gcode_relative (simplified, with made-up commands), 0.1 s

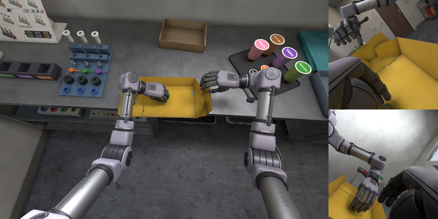R 560 -177 977, 4 61 -79, 4 79 61, 35, tips 15 24 123, 23 73 124, 5 76 125, -14 79 122, -35 79 110. L 546 30 860, 2 -35 -94, -1 94 -35, 4, tips 16 -40 124, 21 -59 125, 5 -59 126, -12 -59 122, -31 -60 109. Base. Head 3 69. Camera 218 3 1564, 36 2 -93, 6 -100 0

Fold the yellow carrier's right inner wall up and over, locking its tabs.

T1 G91 G1 X0.4 Y-18.2 Z-3.0 A-1.2 B0.2 C0.0 S47.3
T2 G91 G1 X0.0 Y0.0 Z0.0 A0.0 B0.0 C0.0 S39.9
T2 M100 (thumb) -0.1 -1.0 0.1
